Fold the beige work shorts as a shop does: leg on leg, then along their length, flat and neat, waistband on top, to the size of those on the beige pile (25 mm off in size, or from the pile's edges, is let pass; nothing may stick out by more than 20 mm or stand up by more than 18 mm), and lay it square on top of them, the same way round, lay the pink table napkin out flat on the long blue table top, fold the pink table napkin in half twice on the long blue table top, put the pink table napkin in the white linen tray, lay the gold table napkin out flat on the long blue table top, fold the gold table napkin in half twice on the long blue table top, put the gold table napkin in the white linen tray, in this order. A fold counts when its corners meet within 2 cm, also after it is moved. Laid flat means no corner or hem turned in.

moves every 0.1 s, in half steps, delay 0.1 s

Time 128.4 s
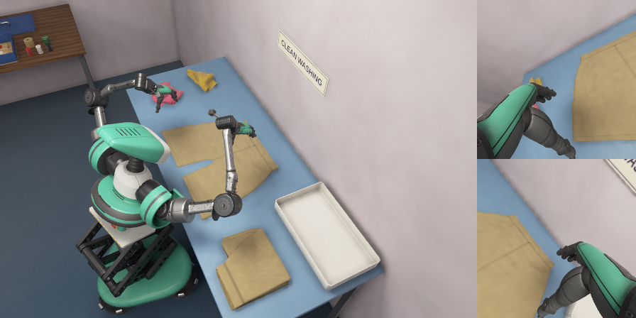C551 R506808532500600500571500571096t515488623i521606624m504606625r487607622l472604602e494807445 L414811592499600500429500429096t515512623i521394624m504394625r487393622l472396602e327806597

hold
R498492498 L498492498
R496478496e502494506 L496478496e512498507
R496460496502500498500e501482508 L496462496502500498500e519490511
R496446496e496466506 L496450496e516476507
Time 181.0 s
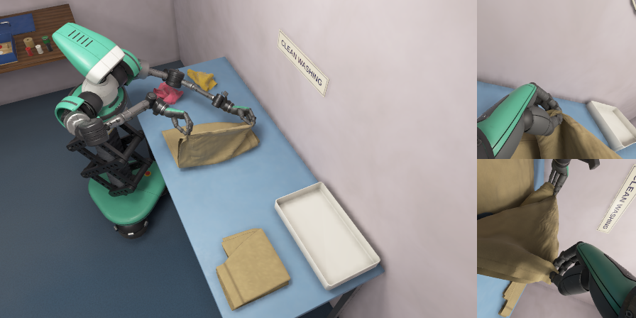C551 R442812545537547420591500542000t518546621i522562627m504559626r488553622l473555610e358768504 L521843592540531414409500457000t515455622i518439626m503443625r487448622l472446610e413835676

hold
hold
hold
L500498500
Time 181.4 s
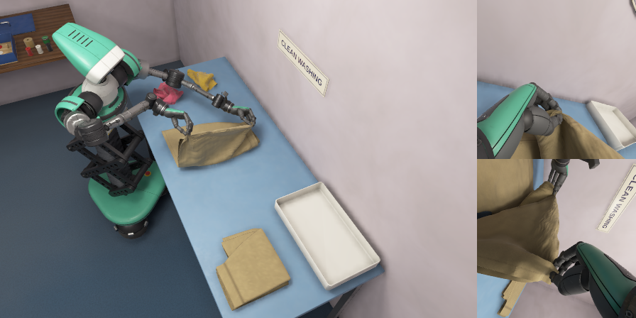C551 R442812545537546420591500542000t518546621i522562627m504559626r488553622l473555610e357768504 L521843592541531414410500457000t515455622i518439626m503443625r487448622l472446610e413835676

R498500500
R498504502 L498500502
R496508506
R493514510 L498502506
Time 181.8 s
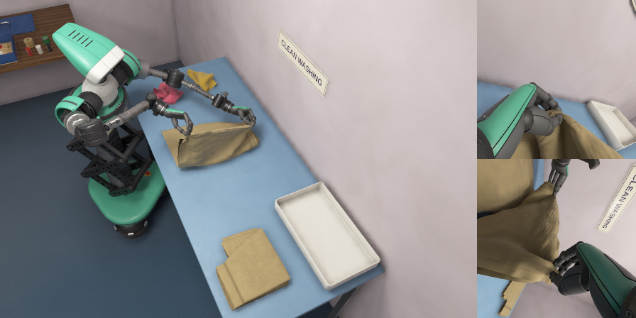C551 R442812545537546420591499542000t518546621i522562627m504559626r488553622l473555610e358769504 L521843592541531414410500457000t515455622i518439626m503443625r487448622l472446610e413836676

R491518515502500502500 L496504506500502500500
R489522519 L497506508
R489524523 L495506510
R488526525 L495506510
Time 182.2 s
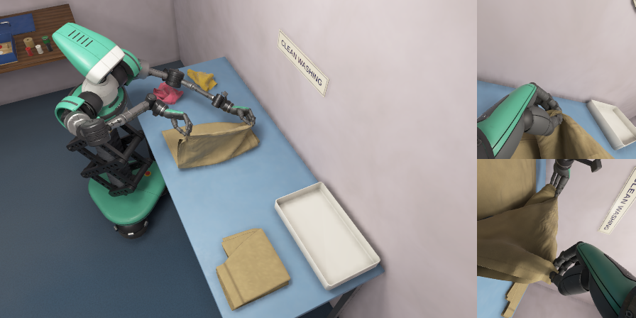C551 R441816548537547420591500542000t518546621i522562627m504559626r488553622l473555610e360769505 L520844593540531414409500458000t515455622i518439626m503443625r487448622l472446610e413836677

R487526523 L495508510
R487524523 L495508510
R487524523502500502500 L495508510500500502500
R488522525 L497506510
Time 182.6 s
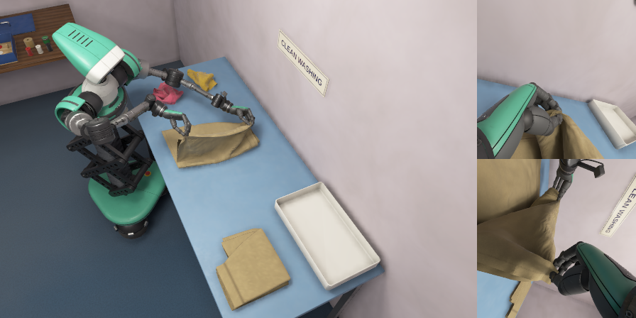C551 R438821553537547420591500542000t518546621i522562627m504559626r488553622l473555610e363771508 L519846596540531414409500458000t515455622i518439626m503443625r487448622l472446610e411837679

R488522525502500502500 L497506510
R488522525 L495506510502500500500
R486522527502500500500 L495506510
R486520527502500500500 L495508512
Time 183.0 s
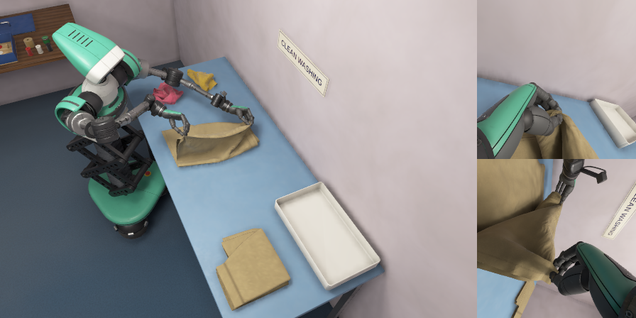C551 R436826558537549421591500542000t518546621i522562627m504559626r488553622l473555610e367772511 L519847598540532414409500458000t515455622i518439626m503443625r487448622l472446610e411837681

R486520527502500502500 L495508512
R488520527502500502500 L497508512
R488522525 L497506512
R488522525502500500500 L495508512502500502500
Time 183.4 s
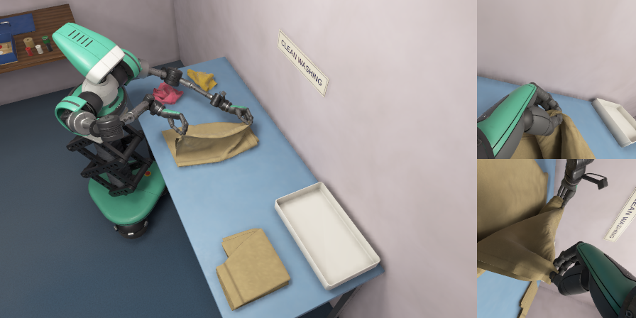C551 R433831563536550421591500542000t518546621i522562627m504559626r488553622l473555610e371774515 L518849600540532414409500458000t515455622i518439626m503443625r487448622l472446610e409838683

R486520525 L495508510
R486520527502500502500 L497508510
R486520527502500502500 L497506512
R488520527 L495506512
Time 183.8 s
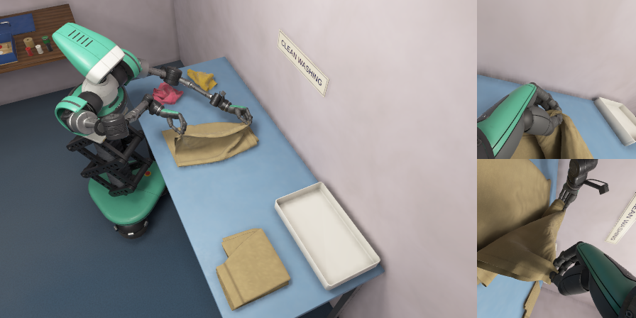C551 R430836569536551422591500542000t518546621i522562627m504559626r488553622l473555610e375776520 L517851602539533414409499458000t515455622i518439626m503443625r487448622l472446610e408838685

R488520527502500500500 L495508512
R488520527 L495508510
R488520525 L497506510502500500500
R487518523 L497506510
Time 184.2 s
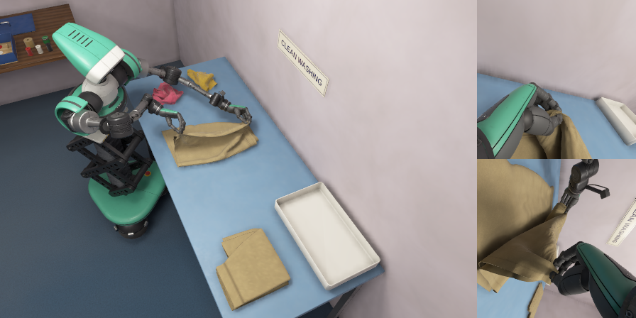C551 R428840575536552423591500542000t518546621i522562627m504559626r488553622l473555610e378778525 L516853605539533414409499458000t515455622i518439626m503443625r487448622l472446610e407838687

R489516521502500502500 L497506510
R491512517 L497504508
R495508510
L498500502
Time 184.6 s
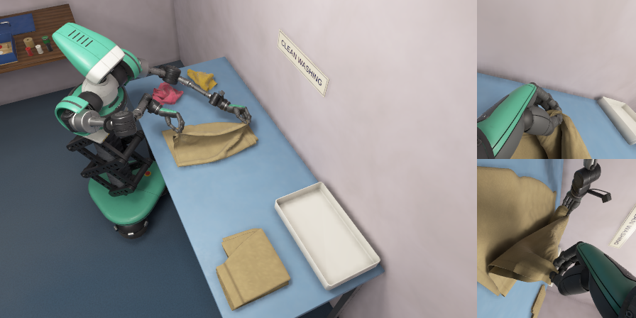C551 R426843579535553423591500542000t518546621i522562627m504559626r488553622l473555610e381781529 L516854607539534415409500458000t515455622i518439626m503443625r487448622l472446610e406839688

hold
L500500500
R498498500
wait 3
R498502504 L498500502
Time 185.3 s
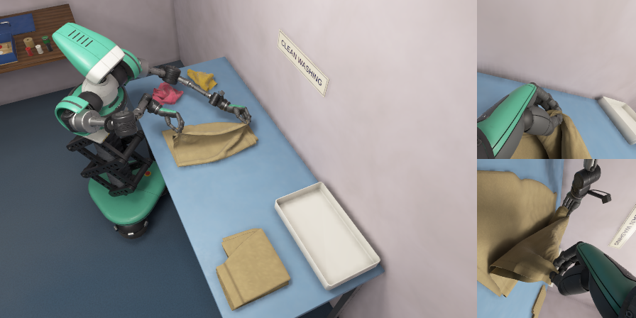C551 R425844579535553423591500542000t518546621i522562627m504559626r488553622l473555610e381781529 L515854607539534415409500458000t515455622i518439626m503443625r487448622l472446610e406839688

R495504510 L496502506
R491508517 L497502510
R489510521 L497502512
R488512525 L495504514
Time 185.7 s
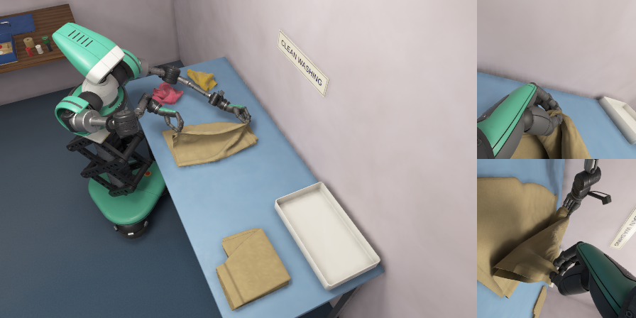C551 R424846582535553423591500542000t518546621i522562627m504559626r488553622l473555610e382782531 L515855608539534415409500458000t515455622i518439626m503443625r487448622l472446610e405839689

R488514529e512516529 L493508516
R486514529e512520529 L493508516
R486516529500500498500e512522529 L493508516
R486516529e512532525 L493510516
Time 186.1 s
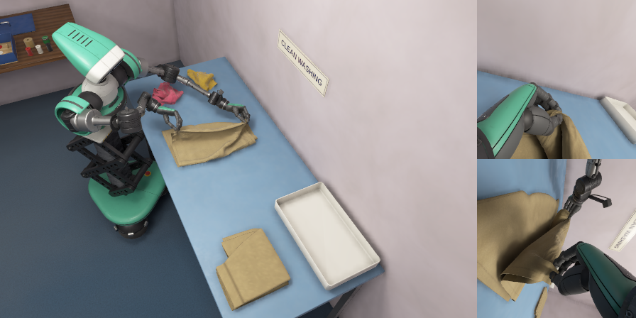C551 R422849588535553423591500542000t518546621i522562627m504559626r488553622l473555610e384785537 L514857612540534415409500458000t515455622i518439626m503443625r487448622l472446610e404839692

R488516529e511544521 L493508516
R486516529e509550517 L493506516
R486518529e507554520 L493508516
R486516529e505552520 L495506516
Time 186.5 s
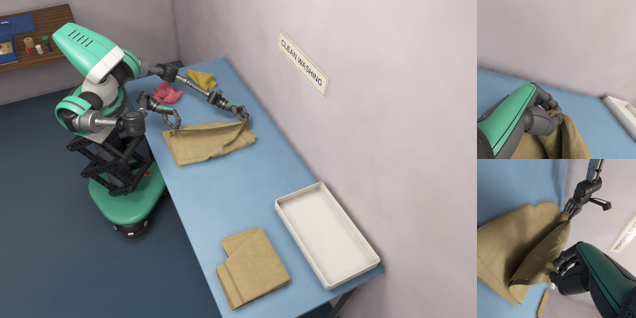C551 R419852594536553423591500542000t518546621i522562627m504559626r488553622l473555610e386793542 L512859615539534415409500458000t515455622i518439626m503443625r487448622l472446610e402839694

R488520529e503554522 L495510514
R488520527e501550520 L495510514
R488520527e502536524 L495508514
R486520527e502522528 L493510514
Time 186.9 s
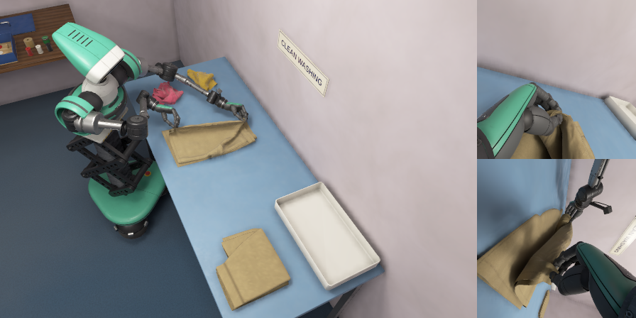C551 R417856599536553423591500542000t518546621i522563627m504559626r488553622l473555610e387804546 L512860618540534415409500458000t515455622i518439626m503443625r487448622l472446610e400839696

R488520527e502512530 L495508514
R488520525502500500500e500508530 L495508514
R488522525e500508530 L495510514
R488522525 L495510512
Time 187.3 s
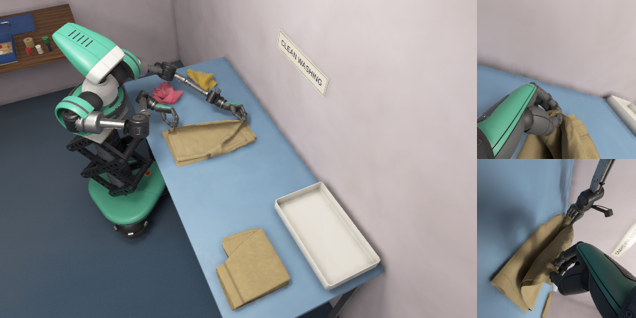C551 R414861605536553423591500542000t518547621i522563627m504559626r488553622l473555610e388808552 L510863621539534415409500458000t515455622i518439626m503443625r487448622l472446610e399840698

R488524525 L497512512
R489522521 L497510510
R493518518502500502500 L499508510
R493514514 L498504506
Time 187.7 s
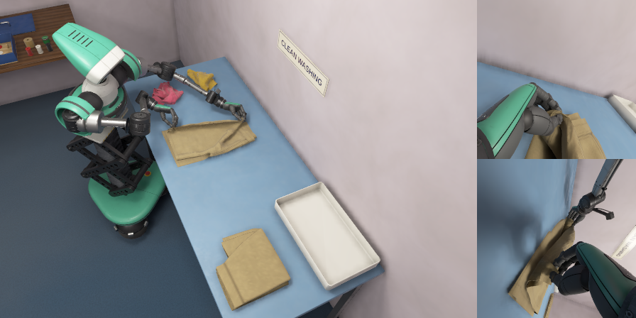C551 R412866610536553423591500542000t518547621i521563627m504559626r488553622l473555610e387810558 L509865624539534415409500458000t515455622i518439626m503443625r487448622l472446610e397840699

R495512508 L498504504
hold
Rt501524487
hold
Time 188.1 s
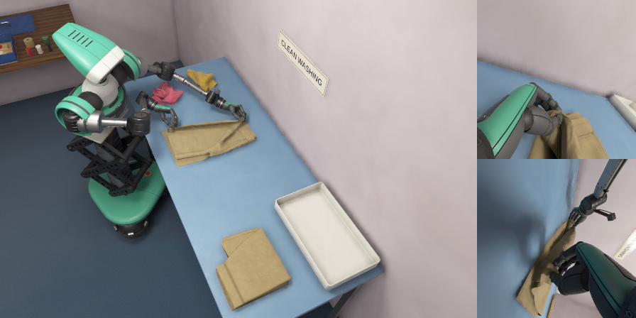C551 R412868612535554424591500542000t518547621i521563627m504559626r488553622l473555610e387812560 L509866624539534415409500458000t515455622i518440626m503443625r487448622l472446610e397841700

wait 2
Rm501490495r500499500
hold
R500494496 L502496498
R503490490i498475490 L504494494
R509482481e502492476 L505490488
R512474471e502492466 L505486484
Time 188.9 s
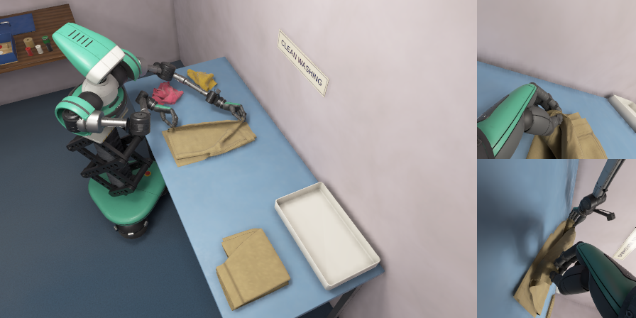C551 R412867611535554424591500542000t518547621i520563627m504558625r488552622l473555610e387811559 L509866624539534415409500458000t515455622i518440626m503443625r487448622l472446610e397841699

R516466463e501488456 L507484480
R517460457e501486446 L508482475
R519458453498500498500e499486446 L510482473
R521458451 L510480473
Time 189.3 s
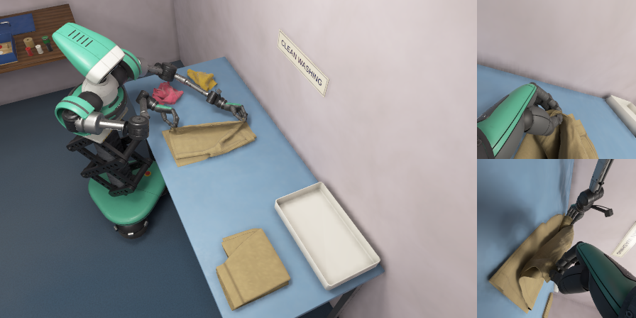C551 R415860604535555424591500542000t520549621i515563626m504555624r488552622l473555610e387808550 L511863620539534415409500458000t514455622i518439626m503443625r487448622l472446610e399840697

R523458452 L508480473
R521458453e493450454 L508480473
R521458453498502500500e491430460 L508480475502500500500
R521458453e488418467 L508480475
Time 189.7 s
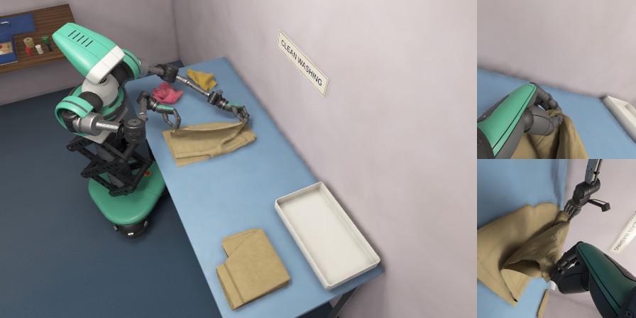C551 R420851592536554424591500542000t520549621i515563626m504555624r488552622l473555610e386802539 L513858614539534415409500458000t514455622i518439626m503443625r487448622l472446610e402840694

R521458453498500500500e482414467 L508482475e517490487
R521458453e476422465 L508484475e515490485
R523458452e473444462 L509480477
R521460453498502500500 L506482476498500500500
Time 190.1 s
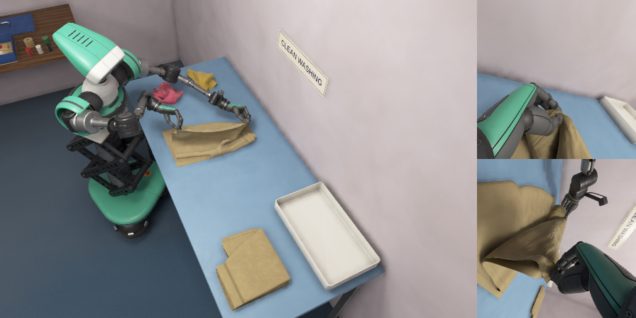C551 R425842582536553423591500542000t520549621i515563626m504555624r488552622l473555610e382785531 L515855608539535415409500458000t514455622i518439626m503443625r487448622l472446610e406838690

R521460453 L507484478
R523458452498500498500e467458462 L509482477
R523458452496500498500e466452468 L509484477
R521458453496500498500e466462468 L509482477498500498500
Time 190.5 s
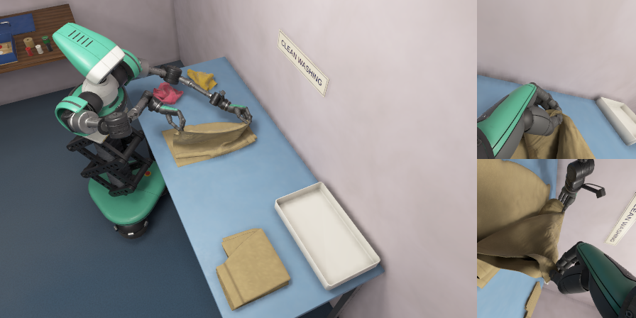C551 R430833572536551422591500542000t520549621i515563626m504555624r488552622l473555610e376777523 L517851603539534415409500458000t514455622i518439626m503443625r487448622l472446610e408837687

R521462453498500498500 L507484480
R523462450498500498500 L507486480
R523460450498500498500 L509482477
R521460453498500498500 L509484477498500500500
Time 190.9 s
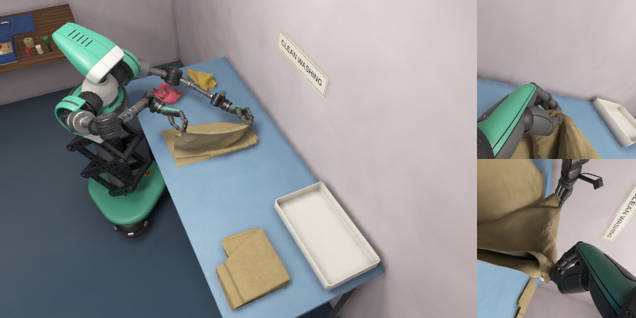C551 R434826563536550421591500542000t520549621i515563626m504555624r488552622l473555610e369771515 L518848600540533414409500458000t515455622i518439626m503443625r487448622l472446610e410837683

R521458453498500498500 L507484480
R523460452498500498500 L507484480
R521462455498500498500 L507486482
R519468459498500498500 L507488486498500498500
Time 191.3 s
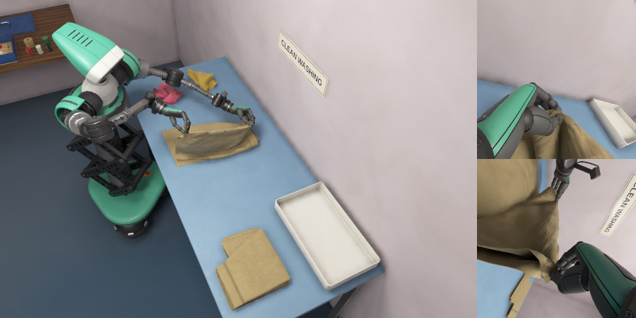C551 R438818553537548421591500542000t520549621i515563626m504555624r488552622l473555610e362768508 L520845595539532414409500458000t515455622i518439626m503443625r487448622l472446610e412836679

R514474467 L505488488
R511480477498500500500 L503492492
R505486488 L502494496
hold
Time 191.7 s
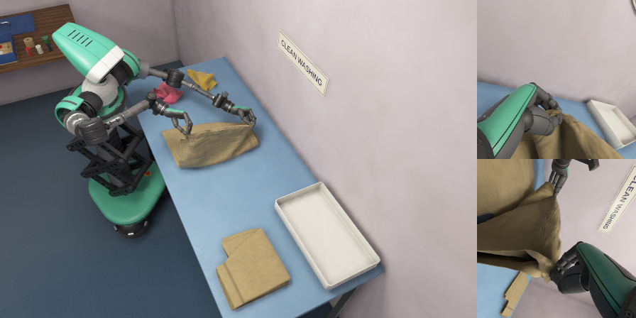C551 R442812545537547420591500542000t520549621i515563626m504555624r488552622l473555610e358768505 L521843592540531414409500458000t515455622i518440626m503443625r487448622l472446610e413835676

R500498500
hold
hold
hold
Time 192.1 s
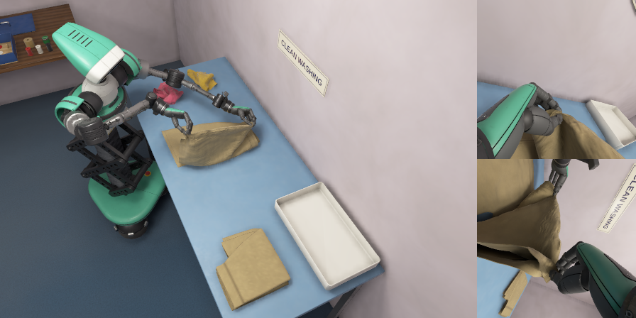C551 R442812545537547420591500542000t520549621i515563626m504555624r488552622l473555610e357767504 L521843592540531414409500458000t515455622i518440626m503443625r487448622l472446610e413835676

hold
R496504502 L498500502
R494510506 L498502504
R493516510 L496504506
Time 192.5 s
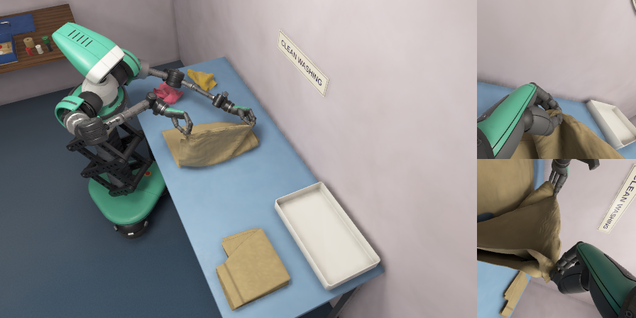C551 R442812545537547420591500542000t520549621i515563626m504555624r488552622l473555610e357768504 L521843592540531414409500458000t515455622i518440626m503443625r487448622l472446610e413835676

R491520517 L497506508
R487524521 L495508510500498500500
R486528525 L495510510
R486530527 L495510510
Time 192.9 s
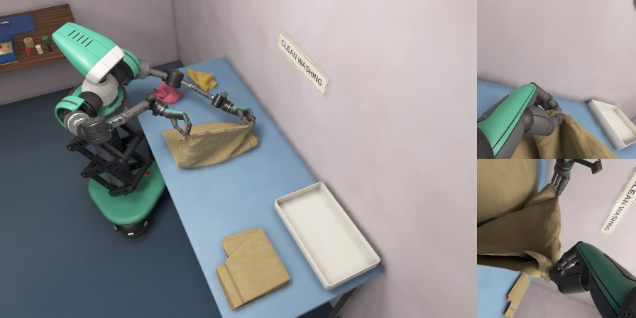C551 R440816548537547420591500542000t520549621i515563626m504555624r488552622l473555610e360768506 L521844594540531414409500458000t515455622i518439626m503443625r487448622l472446610e412836677

R486528527 L495508512
R486526527 L495508512
R486526527 L495508510
R486526527 L497510510502500500500
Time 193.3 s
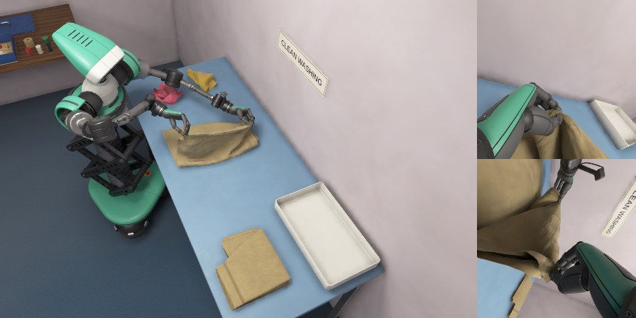C551 R437823555537547420591500542000t520549621i515563626m504555624r488552622l473555610e364770510 L519847596540531414410500457000t515455622i518439626m503443625r487448622l472446610e411837679

R486526529502500500500 L497510510
R484524529 L497510510
R484524529 L497508510500500502500
R484524529 L497508512
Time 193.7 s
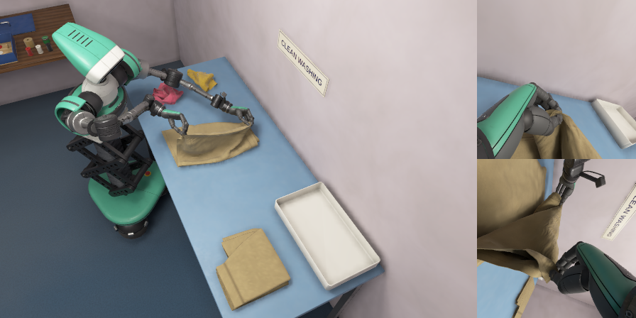C551 R434829561537548420591500542000t520549621i515563626m504555624r488552622l473555610e369772514 L519849598540532414410500457000t515455622i518439626m503443625r487448622l472446610e410838680

R486524529 L497508510
R486524531502500502500 L497510510502500500500
R486524531 L497510510
R484524529 L497510512
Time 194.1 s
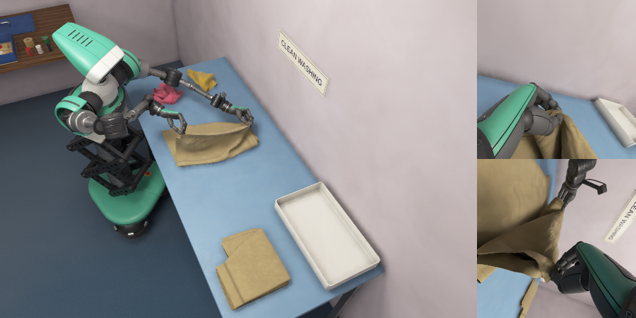C551 R431834567537549421591500542000t520549621i515563626m504555624r488552622l473555610e373774519 L518851601540533415410500457000t515455622i518439626m503443625r487448622l472446610e409838682

R484526529 L497508512
R486526529 L499508512
R486524529502500500500 L499510510502500502500
R486524529 L497510510
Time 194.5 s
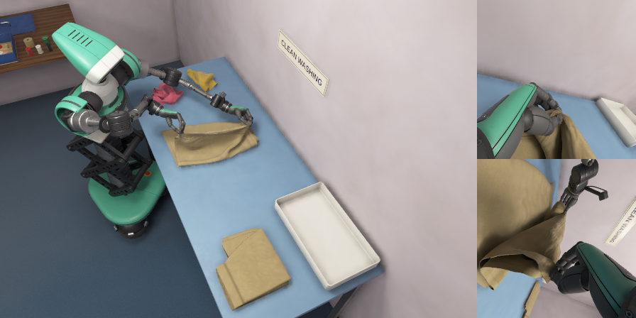C551 R428839573537549421591500542000t520549621i515563626m504555624r488552622l473555610e378777525 L518853603540533415410500457000t515455622i518439626m503443625r487448622l472446610e408839684

R486526529 L497510510
R486526529 L497512512
R486526527 L497510514
R486526527 L495510512e497496514
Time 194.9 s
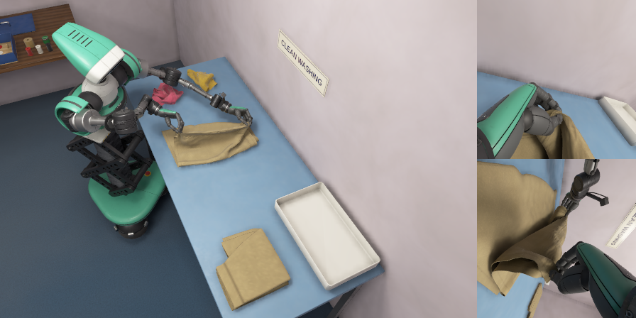C551 R425845579537549421591500542000t520549621i515563626m504555624r488552622l473555610e381780531 L517856605540534415410500457000t514455622i518439626m503443625r487448622l472446610e407839685

R486528527502500502500 L495510512e497496514
R486528527 L495510512e497500510
R486528527e512528527 L497510512e495502508
R488528527e513542521 L497512512e494504506
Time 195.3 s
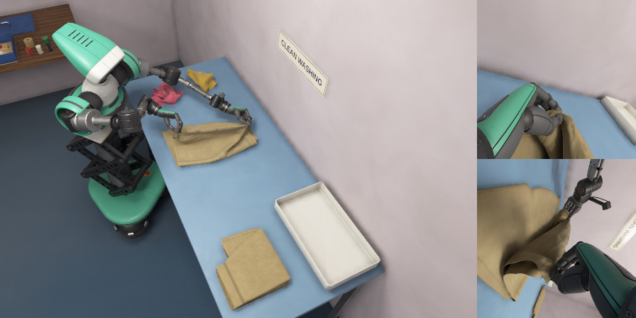C551 R423851585536550422591500542000t520549621i515563626m504555624r488552622l473555610e384785537 L516858608540534415410500457000t515455622i518439626m503443625r487448622l472446610e406839687

R488528527e511552515 L497512512e492504507
R488528527e509556513 L495512512e492504507
R488528527e507558514 L495510512e493502508
R486530527e505558514 L495512514e493504508
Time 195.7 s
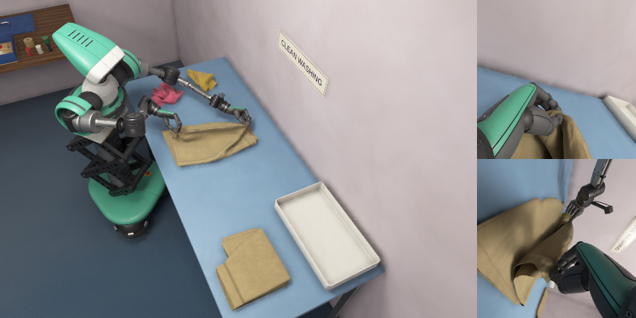C551 R420857591536550421591500542000t520549621i515563626m504555624r488552622l473555610e387795541 L516861611540534415410500457000t515455622i518439626m503443625r487448622l472446610e405840689

R488530527502500500500e501556514 L497512514e492504507
R488530525e499556514 L497512514e492504507
R488528525e497556514 L495512514
R487526523e495554512 L495512512
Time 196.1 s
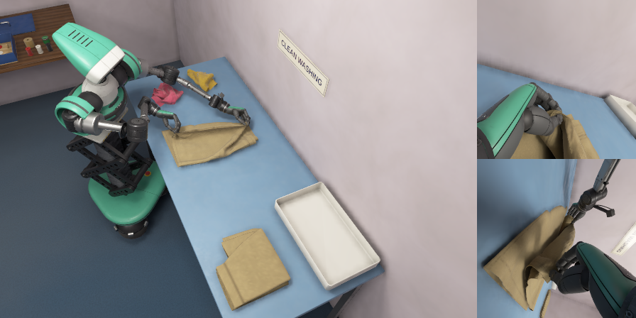C551 R418864596536551422591500542000t520549621i515563626m504555624r488552622l473555610e387807544 L515864613540534415410500457000t515455622i518440626m503443625r487448622l472446610e403841690

R491522519e493548510 L497508512
R493518514e492538507 L499506510
R495514510e494526504 L498504506
Re496514502 L500502502
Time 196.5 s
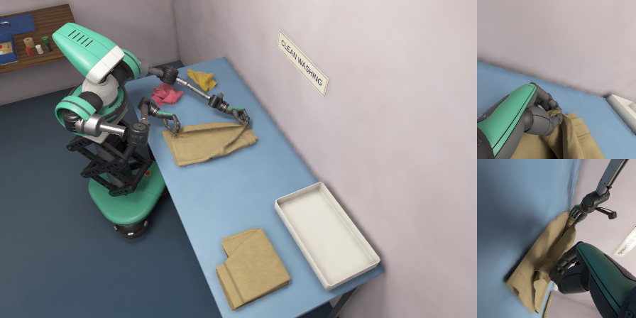C551 R416868600536551422591500542000t520549621i515563626m504555624r488552622l473555610e386817547 L514866615540534415409500457000t514455622i518440626m503443625r487448622l472446610e402841692

hold
hold
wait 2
R496498500502500502500i504477491 L500498502
R496498502504500504500t498516491i504478492m500495498r500502500l500501500 L498498504t504478489i502519492m502508496r500499500l500499500
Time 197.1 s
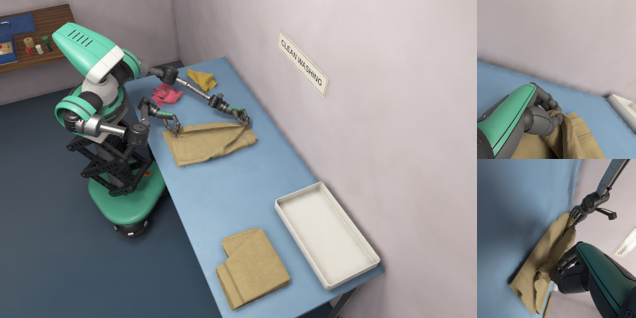C551 R416869600536551422591500542000t520549621i515563626m504555624r488552622l473555610e385819547 L514866616540534415409500458000t514455622i518440626m503443625r487448622l472446610e402842692

R496498504506500504500t496501499i505486496m500501500r500505500l500504500 L498498504500500500500t502494497i502510496m501502498r500495500l500495500
R496500504506500502500t494488503i504494498m500504501r500507500l500505499 L498500504t500507502i502504499m501500500r500493500
R496500504506500502500t493482504i503500499m500507501r500508500l499509500e497508492 L498500504t499514502i501497499m500495500r500490500l500494499
R496498502506500504500t493486503i502498499m500504501r500504500l500505500e497510492 L498500504t500510502i500499500m500497501r500496500l500496500
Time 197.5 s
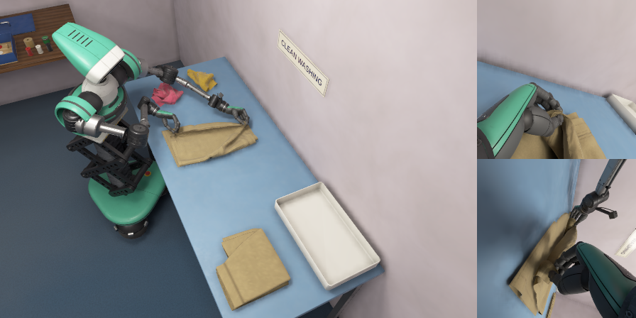C551 R416869601535554424591500542000t521547621i519563627m504556624r488555622l473557610e385819546 L513866616540534415409500458000t516457623i521440626m504442625r487446622l472443610e401841693

R498498502506500504500t497486501i502505499m500507500r500507500l500508500e497508492 L498498502t500513500i500493500m500493500r500493500l500493500
R498498504506500504500t500496500i501501500m500502500r500503500l500502500 L496498502t500507500i500499500m500498500r500498500l500496500
Rt501495500i500507500m500506500r500507500l500507500 L496498504t500507500i500494500m500494500r500493500l500492500
R498498502504500502500r500505500 L496500504t500502500m500495500r500495500l500494500
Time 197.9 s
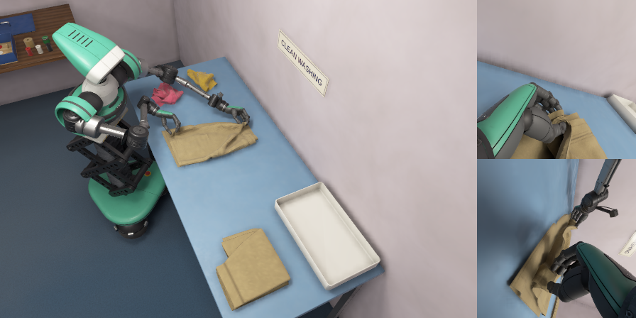C551 R415869602534559426591500542022t514528624i522563625m504564625r488564622l472566609e384821545 L513866617540534415409500457021t515473624i521436625m504437625r487436622l473436609e401841693

Ri499504500 Ll500495500
Li500498500
hold
hold
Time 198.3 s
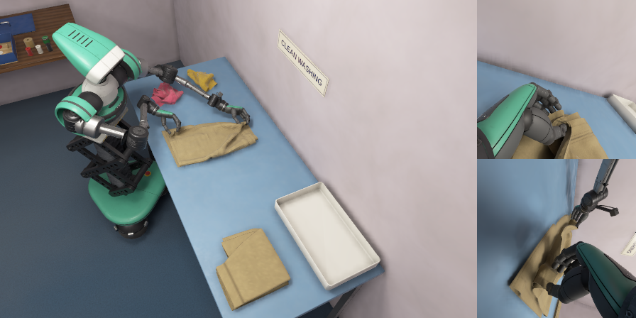C551 R415869602533560428591500542028t515526625i521568625m504568625r488569622l472571609e384821545 L513866618540534415409500458028t515475624i521432626m504432625r487431622l473429609e401841694

R496500506502498502500 L498500504502502500500
R495498510506498504500e496510496 L499500510
R493498514508496505500e494516494 L497498518502500500500
R489498519512494505500e494516494 L495498522502500502500
R487496523514494507500e496512494 L492496527504500502500
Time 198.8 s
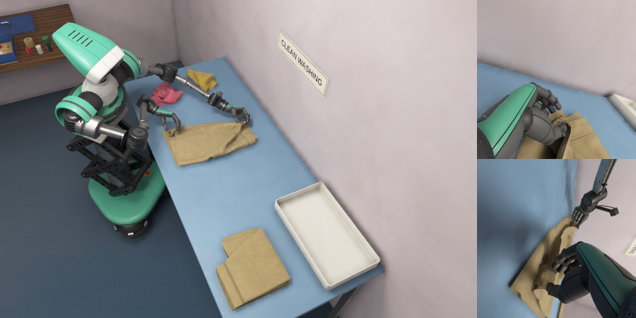C551 R414869604533564430590501543028t515526625i521568625m504568625r488569622l472571609e384823544 L512866620539535415409500458028t515475624i521432626m504432625r487431622l473429609e400840695

R488494525517494509500 L492494531504500502500
R488494525517494509500 L490496533504500502500
R488494525517492509500 L490494533504500502500
R487494523519492509500 L488494531504500502500
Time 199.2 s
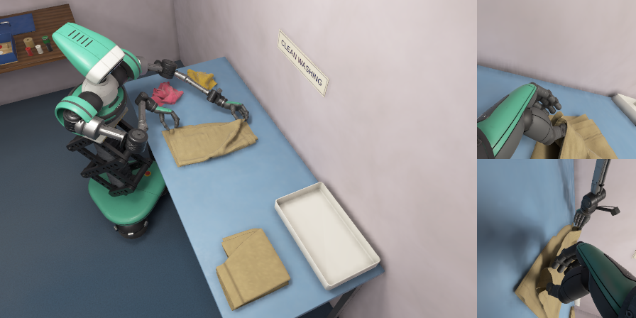C551 R411868610532573440588500547028t515526625i521568625m504568625r488569622l472571609e383825543 L511866626539538416409500458029t515475625i521432626m504432625r487431622l473429609e399836701

R487494521519492511500e499496488 L488494529506500504500
R489492519517492511500e505482486 L488490525512502505500
R493488516517490513500e507470482 L490486525519502509500
R493484516517488513500e505468478 L489482523523500511500
